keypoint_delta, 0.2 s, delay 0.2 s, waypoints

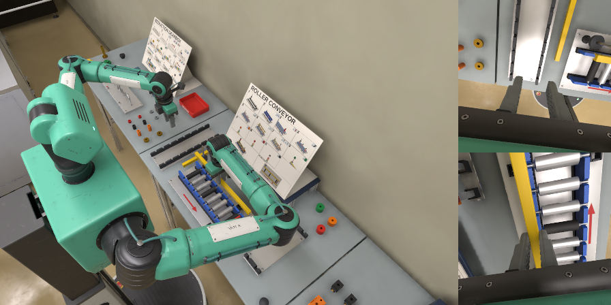R -50 1087 759, 0 100 -1, -80 -1 -60, 14. L -272 988 997, 0 100 0, 59 0 -81, 36. Base. Camera 1217, -1 77 64, 100 1 0

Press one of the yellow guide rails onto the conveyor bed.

R500509503488500493511500510 L501499499500501499500500499 B500500500
